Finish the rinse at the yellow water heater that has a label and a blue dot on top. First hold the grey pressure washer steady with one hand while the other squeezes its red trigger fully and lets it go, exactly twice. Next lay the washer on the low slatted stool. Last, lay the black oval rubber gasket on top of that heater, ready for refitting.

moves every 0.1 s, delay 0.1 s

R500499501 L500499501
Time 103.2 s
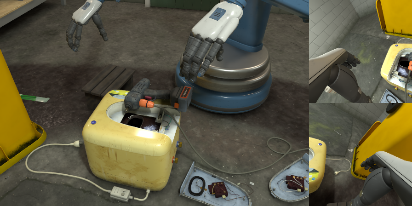C538 R424642556500600499422500437136t521485675i530648677m506649678r482650673l460647646e459563687 L541609449500600500577500563136t521515675i530352677m506351678r482350673l460353646e664584502

R500501501 L500500501
R500505500e500507497 L501505501e497507500
R501512500e500515497 L501512501e498514500
R501519500e500521498 L500519501e498521500
R500524501e501524498 L500523500e498523500
R500527501e502526497 L500527500e498525501
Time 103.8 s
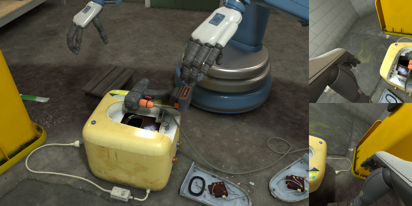C538 R424647556500600500423500437136t521485675i530648677m506649678r482650673l460647646e459568687 L541614449500600500577500563136t521515675i530352677m506351678r482350673l460353646e664589502

R501525501e501525498 L501525501e498524501
R501521500e501524498 L500521501e498523500
R500519500e500523498 L500519501e497522500
R500520501e500523498 L500520501e497523500
R500521501e500523498 L501521501e498523500
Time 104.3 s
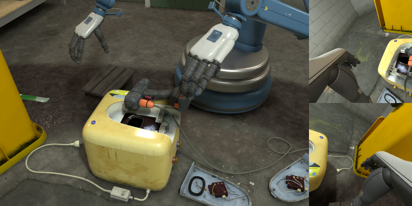C538 R424659556500600500423500437136t521485675i530648677m506649678r482650673l460647646e460580687 L541627448500600500577500563136t521515675i530352677m506351678r482350673l460353646e664601502

R500522501e501524498 L501522500e498523500
R501521500e501523497 L500521500e498522500
R501520500e500522498 L500519501e497522500
R500519500e500521498 L500518501e497522499
R500521501e500523498 L500520501e498523500
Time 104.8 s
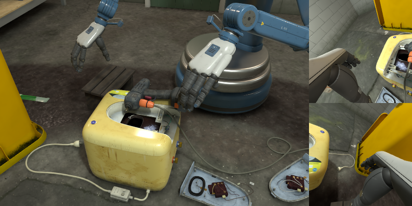C538 R424671556500600500423500437136t521485675i530648677m506649678r482650673l460647646e460591687 L541638448500600500577500563136t521515675i530352677m506351678r482350673l460353646e664612502

R500521501e500523498 L500521501e498522500
R500517501e500521499 L500517501e498521499
R500511500e499517499 L501511500e497517498
hold
hold
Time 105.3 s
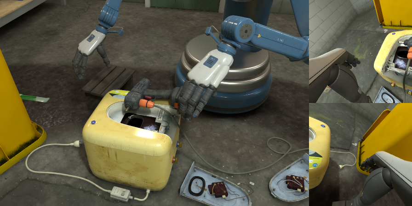C538 R424680556500600500423500437136t521485675i530648677m506649678r482650673l460647646e459602687 L541648449500600500577500563136t521515675i530352677m506351678r482350673l460353646e664623502

hold
hold
L500500501
hold
Lr500502500
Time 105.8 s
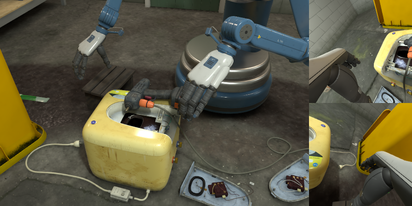C538 R424681556500600500423500437136t521485675i530648677m506649678r482650673l460647646e459602687 L541648449500600500577500563136t521515675i530352677m506351678r482350673l460353646e664623502

Li502500500m501500500r500528500l501511505
Li503500500m502500500r501573480l505550508
Li503500500m503500500r503588438l510586480
Lr503560426l509578440
Lr502520444l507541436
Lr501501478l501505462
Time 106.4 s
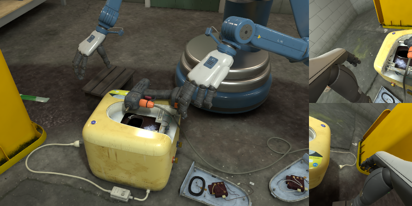C538 R424681556500600500423500437136t521485675i530648677m506649678r482650673l460647646e459602687 L541648449500600500577500564136t521516675i533352677m508351678r485443617l469439628e664623502

Lr501500493l500498486
Ll500498495
Ri499500500m500491500r500498500 Ll500499496
Ri496500500m500463493r500472500l501489505 Ll500500498
Ri493500499m501428466r501427480l505450508
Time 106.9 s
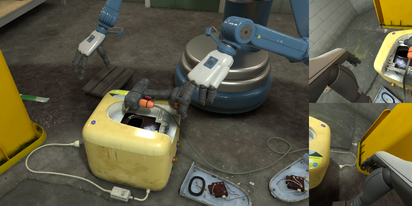C538 R424681556500600500423500437136t521485675i530648677m506648678r482649673l460647646e459602687 L541648449500600500577500563136t521516675i533352677m509351678r486443594l470444586e664623502

Ri493500499m503426436r503412438l510414480
Rm503454443r503441426l509422440
Rm502484467r502480444l506459436
Rm501497490r501499478l501494458
Rm500499492r501500493l500502490
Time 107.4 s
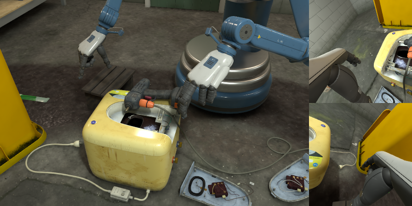C538 R424681556500600500422500437100t521484675i522648676m508563614r485557601l470553599e459602687 L541648449500600500577500563136t521516675i533352677m509351678r486443594l470445585e664623502

Rl501500497
Rl501501498
Rl501500498
Rt500501500i500495502l500501497 Lt500499500i500503501m500501500
R502498501499501499500t500504501i500489502 L499499502499502501500t500496501i500507501m500504500
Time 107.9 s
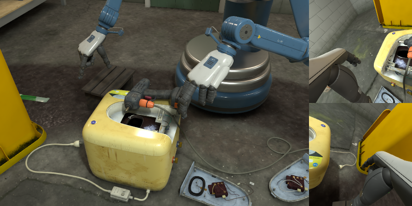C538 R424681556500600500423500437099t521484675i522648676m508562606r486557594l470555586e459602687 L541648449500600500577500563136t521516675i533352677m509351678r486443594l470445585e664623502

R505496502498502497500t500507502i500486502l500501499 L499499504499504501500t500493501i500510501m500508500
R510494504496505493500t500509501i500487500 L498499508498508502500t500491501i501511500m500510500
R515493505494507490500t500511501i500490500 L497500511497513503500t500490501i501510500m500511500
R520492506493509488500t500511500i500490500 L496501514496516504500t500490500i500510500m500511500
R522491506492510486500t500510500i500490500 L495501514496518505500t500489500i500510500m500511500
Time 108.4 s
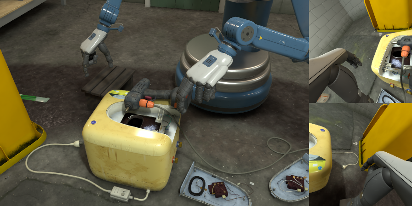C538 R430678557510599493418504443077t522497677i522629678m508562606r486557594l470556585e460603690 L539649452497600496585505552117t522504677i534367678m509364678r486443594l470445585e667623502

R523490506492510485500t500510500i500489500 L495501515496519505500t500489500i500511500m500511500
R523491506492510484500t500510500i500489500 L495501515496520505500t500489500i500510500m500511500
R523491507492510484500t500510500i500490500e504503517 L495501516496519506500t500490500i500504500m500505500
R524491507491510484500t500509500i500495500 L495501516497519506500t500497500i500503500m500505500
R524491507491510485500t500509500i500497500 L495502516497519505500t500497500m500504500
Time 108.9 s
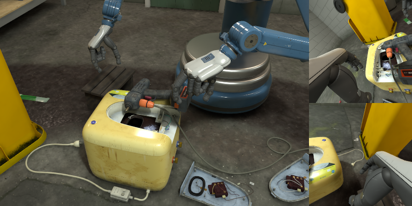C538 R443674559532591475412519457054t522512677i522613678m508562606r486557594l470556585e463605699 L536650459486599491597515520087t521488677i534381678m509378678r486443594l470445585e674620502

R524491506491510485500t500502500 L495501515496520505500t500498500i500502500m500502500
R525491506492510484500t500506499i500489499m500500498r500500498l500500498 L495501515496520505500t500501500i500500499
R525492507492510484500t499500500i499499500m501500500r499500500l500500499 L495501514497519506500t500499500i500500499m500501500
R524492507491510484500t499503500l501500500 L494501514497519505500t500493500i500503500m500504500r500499499l501500499
R525492507491510484500t500503500m500500501r500500501l500500501 L495502514497520505500t499500500i500500501m501500500e493503500
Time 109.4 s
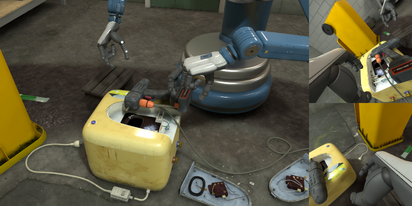C538 R456668561548575454412537469044t521519677i521607678m509562605r486557593l470556584e467608710 L533651466475596490596523485084t522487677i534382677m509381678r486443594l470445585e678616500

R525492507491510485500i500502500 L494501514496520505500t499500500m501500500r500500501l501500500
R526492506491510485500 L495501515497519505500t500502500m500499500l500500501
R526493506491510485500e512506519 L494501514496519505500
R526492506492510484500e513506519 L494502515496520505500
R526492507492510484500e515507519 L494502515496520504500
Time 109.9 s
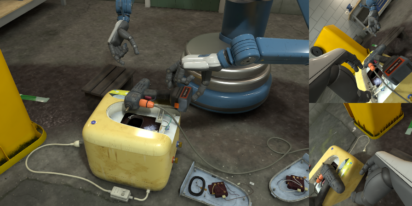C538 R469664563554552434420555478042t522522677i521610678m509562605r486557594l469556585e474612721 L529652474464593493582529451081t521485677i534382678m509382678r486443594l470445585e675618500

R527492506491510485500 L495501514497519504500
R527493506491510485500 L495501513497519504500
R528493506491510485500 L494502514496519504500
R528493506491510485500 L494501514496519504500
R528493505491510485500 L494501514496519504500
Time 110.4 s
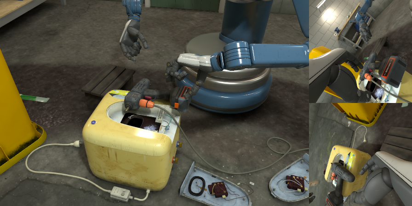C538 R482659565551527418433572482042t522522677i521610678m509562605r486557594l469556585e484617731 L526653481455590500558529424081t521485677i534382678m509382678r486443594l470445585e667620499

R528493505491510485500 L494501513496520504500
R528493505491510485500 L494502513496520504500
R529492505490510485500 L494501513496519504500
R529492505490510485500 L493502514496519504500
R528493505491510485500 L493501513496519504500
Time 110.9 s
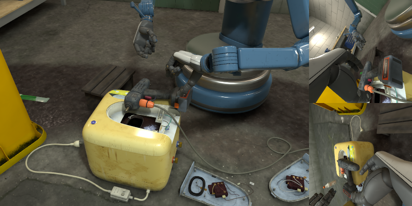C538 R496654567539501408451585480042t522522677i521610678m509562605r486557594l469556585e501626739 L523654488449586510526526407081t521485677i534382678m509382678r486443594l470445585e656621498

R526493504492509487500 L493502514496519503500
R520494502494507490500 L494501513495519503500
R514496502496505493500e524509502 L493502514495519504500
R508498501497503496500 L492505515496519504500
L491510517496519503500
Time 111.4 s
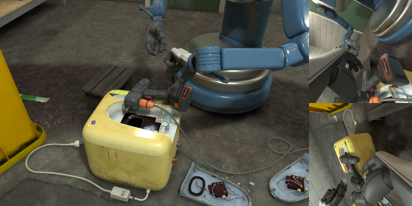C538 R505650568526485405465590476042t522522677i521610678m509562605r486557594l469556585e521635743 L519655496448583521491519402081t521485677i534382678m509382678r486443594l470445585e644621496

L490519520496516503500
L490529521497510502500
L492530519
L494523513499501500500
L497511507
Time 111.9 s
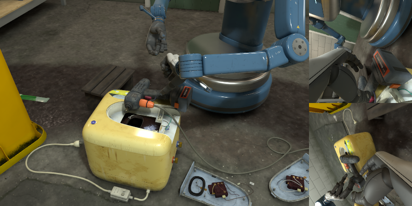C538 R506650568525484405465590475042t522522677i521610678m509562605r486557594l469556585e522635743 L514667506449582528472515405081t521485677i534382678m509382678r486443594l470445585e634623499

L500504503
hold
hold
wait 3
R501498501 L500498501
hold
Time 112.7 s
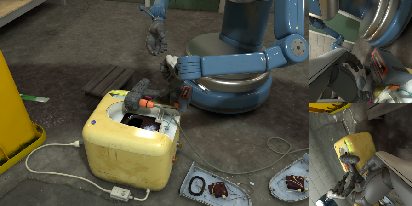C538 R506650568525484405465590475042t522522677i521610678m509562605r486557594l469556585e522635743 L514670507449582527472514405081t521485677i534382678m509382678r486443594l470445585e633625500

hold
L501499500
hold
L501500500t500498500i500502500m500502500
L500504501t500495500i500504500m500505500
L500510501i500504500
R500499500 L500516501t500496500i500505500m500505500
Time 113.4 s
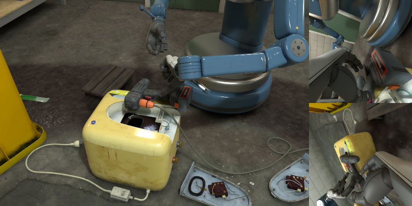C538 R506650568525484405465590475042t522522677i521610678m509562605r486557594l469556585e522635743 L514670507449582527472514405078t521483677i534384678m509384678r486443594l470445585e633625500

L500518501t500496500i500505500m500505500
L500519502500500499500t500496500i500505500m500505500
L500518502t500496500i500506500m500505500
L500515501500500500500t500496500i500506500m500505500
L501511500t500496500i500506500m500505500
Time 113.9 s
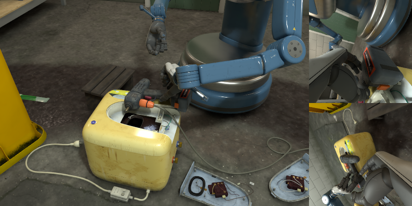C538 R506650568525484405465590475042t522522677i521610678m509562605r486557594l469556585e522635743 L514679507450582528472515405064t522477677i534391679m509392678r486443594l470445585e632627503

L501505500t500496500i500507500m500505500
Lt500496500i500507500m500505500
Lt500495500i500507500m500505500
Lt500495500i500507500m500505500
Lt500495500i500502500m500505500
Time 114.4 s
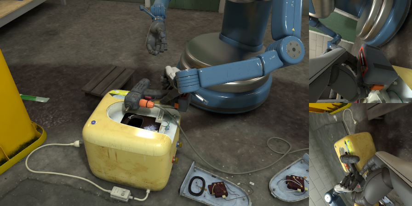C538 R506650568525484405465590475042t522522677i521610678m509562605r486557594l469556585e522635743 L514683507450582528472515405049t522471677i534401679m509400678r486443594l470445585e632628504

Lt500495500i500501499m500505500
Lt499495500m500505500
Lt499494500m501500500
Lt500492498i499507499m500504498r500500498l500500499
Lt501480495i498513497m500510496r500500496l501500496
Lt503469490i498519495m499516493r500500496
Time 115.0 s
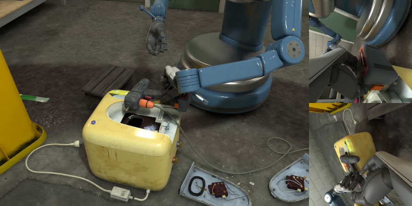C538 R506650568525484405465590475042t522522677i521610678m509562605r486557594l469556585e522635743 L514683507450582528472515405041t522465677i534402678m509404678r486443594l470445585e632628504

L500496500t503469490m499516494r500500496l501499496
L500490500t503468490i498519495m499516494r500500496l501499496
L500480500r500500496
L500468500t501468490i498517496r499500496l501499497
R500499500500500499500 L500460500501500500500m500513495r499499496l500499497e503491490
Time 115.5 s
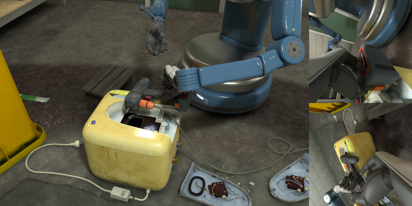C538 R506650568525484405465590475042t522522677i521610678m509562605r486557594l469556585e522635743 L514681507450582528472515405037t524465677i534405678m509407677r487443587l471444579e632627503

R500502496499501498500 L502454502505498500500e502492491
R500506490498503496500 L502458504510497500500t497466490r500499496l500499497e502496496
R500510483496505494500 L503469507515495500500e500503503
R498515477495506491500 L502481508517494499500t497466489r500499497l500499497e500507507
R498518470494507489500 L503487509519494499500e501510510
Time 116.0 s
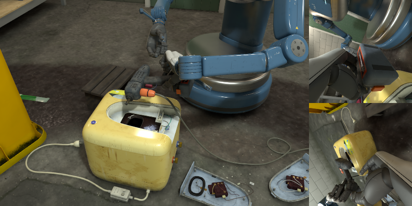C538 R505652564521480404469591474042t522522677i521610678m509562605r486557594l469556585e526639739 L514662509451579536477527407037t525465677i534406678m509408677r486443582l470442574e633625501

R497520466493509488500 L502486509519494499500m499512496r499498499l500499498e501510511
R498521465493510487500 L503487509518494499500e502511512
R498521464494510487500 L503487509518494499500e504512513
R497519463494509487500 L503487509518494499500t496466489i498514496r500498499e505513513
R496514461495508489500 L503488510517494499500e506513514
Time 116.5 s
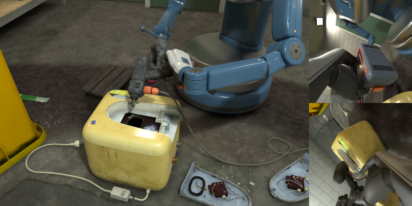C538 R503662547502465406484593466042t522522677i521610678m509562605r486557594l469556585e540651721 L515657515450567555489558419037t525466677i534406678m509409677r486441580l469441572e634630506

R496506463496506491500 L503488509516494499500e506511514
R497499466498505494500 L503490508514495499500e505510513
R497497475499503496500 L502491506510496500500e503508510
R498497484 L501493505506498500500e502506507
R498497494500501499500 Lt495465489m500509496e500502503
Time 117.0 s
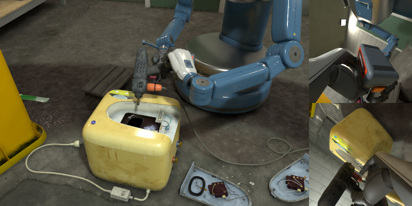C538 R500665530488459410493591459042t522522677i521610678m509562605r486557594l469556585e549658701 L516652520446552566498578437037t525467677i534407678m509409677r486439580l469441572e638636513

hold
hold
hold
R500499500
hold
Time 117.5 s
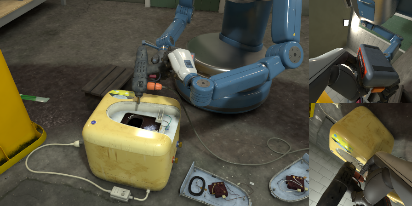C538 R500665528487459410494591460042t522522677i521610678m509562605r486557594l469556585e550658698 L516652520446551567499580439037t524467677i534407678m509409677r486439580l469441572e638637514

L501496500500500502500
R500497498 L501496500501500502500
R499495496 L500496499502500501500t494465489i498512497
R499493495 L500496499504501501500
R499494496 L499496498504501501500
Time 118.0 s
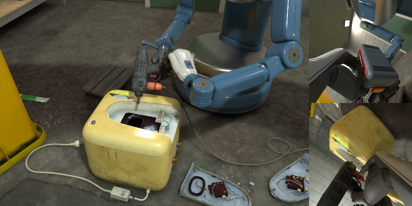C538 R500664527487459410494591460042t522522677i521610678m509562605r486557594l469556585e551659697 L516652520446549568499581441037t524467677i534407678m509409677r486439580l469441572e638637514

L499496499504501501500
hold
L500496501501500501500
L501496500
hold
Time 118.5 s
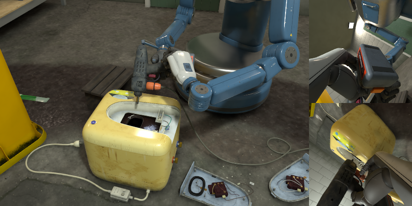C538 R499663526487459410494591460042t522522677i521610678m509562605r486557594l469556585e551659696 L516651520447545572498585447037t523467677i534407678m509409677r486439580l469441572e635637515

hold
hold
R499495496
R499492491
R498489488
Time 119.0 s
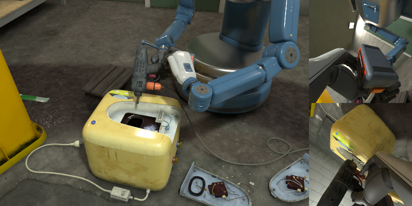C538 R499663525487459410494591460042t522522677i521610678m509562605r486557594l469556585e551659695 L516651520447544572498585447037t523467677i534407678m509409677r486439580l469441572e635638515

R498490489
R498490491
R499492494
R500495497 Lt494464489m499509497
hold
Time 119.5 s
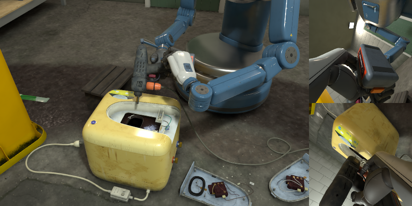C538 R498658520487459410494591460042t522522677i521610678m509562605r486557594l469556585e552659689 L516651520447544572498585447037t523467677i534407678m509409677r486439580l469441572e635637515

hold
hold
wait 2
R500497500
hold
hold
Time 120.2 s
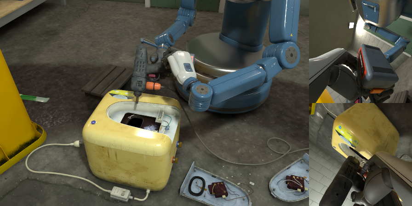C538 R498658520487459410494591460042t522522677i521611678m509562605r486557594l469556585e553660689 L516651519447545572499585447037t521466677i534407678m508409677r486439580l469441572e635638515

hold
R501497501t500502500i500498500
R501496501t500505500i500495500
Rt500505500
Rt500505500i500499500
R500498500t500505500i500501500
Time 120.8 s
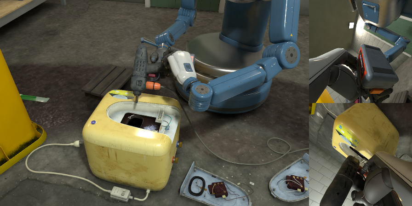C538 R499657520487459410494591460038t522526677i521609678m509562605r486557594l469556585e553660688 L516651520447544572498585447037t521466677i534407678m508408677r486439580l469441572e635638515

Rt499500500i500499500
Rt500510498i501486498m500500498r500500498l501500498
Rt502522495i503474495m500499495r500500496l501501496
Rt503532492i504466492r500500496
Rm500500495r500500496l501501496
Rt502533492i503471493m500500495r500500496l501501497
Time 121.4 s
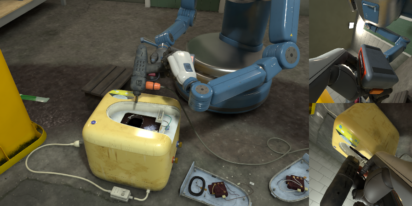C538 R499657520487459410494591460030t522531676i522602677m509561601r486557590l470556581e553660688 L516651520447545572498584447037t520466677i534407678m508408677r486439580l469441572e635638515

Rr500500496l501501497
Ri503472493m500500496r500501496l500501497 Lt498464489
Rm500500496r500501496l500501497
hold
Rm500500496r499501496l500501497
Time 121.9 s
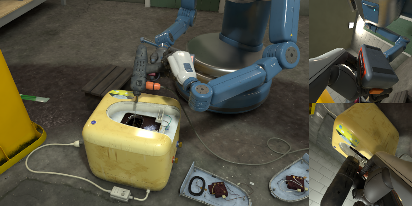C538 R498657520487460410494591460029t522531676i521602677m509561595r486558584l470558576e553660688 L516651519447545572499584446037t521466677i534407678m508408677r486439580l469441572e635637515

hold
Rm500501497r499501497l500501497
Rm500502498r500502498
hold
hold
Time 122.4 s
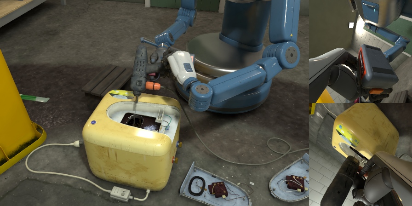C538 R499657520487460410494591460029t522531676i521602677m509562590r486559580l469559573e553660688 L516651519447545572499584446037t521466677i534407678m508408677r486439580l469441572e635637515

hold
hold
hold
hold
hold
